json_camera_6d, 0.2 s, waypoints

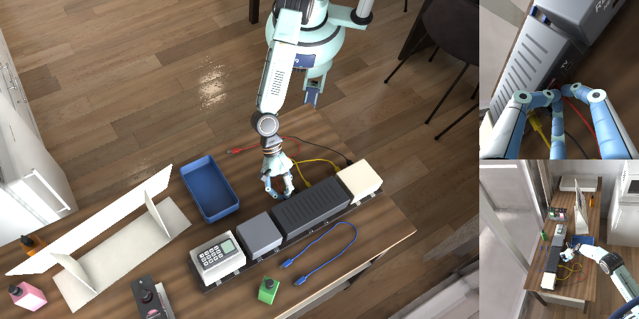R 146 114 1256, 29 89 35, -44 -20 88, 4, tips 0 -5 140, 13 5 144, -11 4 144. Base. Camera 1190, 0 -51 -86
{"arm": {"position": [0.146, 0.114, 1.256], "rotation": [-0.853, 0.404, -0.331, -0.436, -0.204, 0.876], "gripper": 0.004, "thumb": [0.000, -0.005, 0.140], "index": [0.013, 0.005, 0.144], "middle": [-0.011, 0.004, 0.144]}, "base": [0.000, 0.000, 0.000]}

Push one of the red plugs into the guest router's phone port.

{"arm": {"position": [0.150, 0.121, 1.255], "rotation": [-0.853, 0.403, -0.331, -0.437, -0.204, 0.876], "gripper": 0.000, "thumb": [0.000, -0.003, 0.140], "index": [-0.009, -0.003, 0.131], "middle": [0.010, -0.004, 0.131]}, "base": [0.000, 0.000, 0.000]}
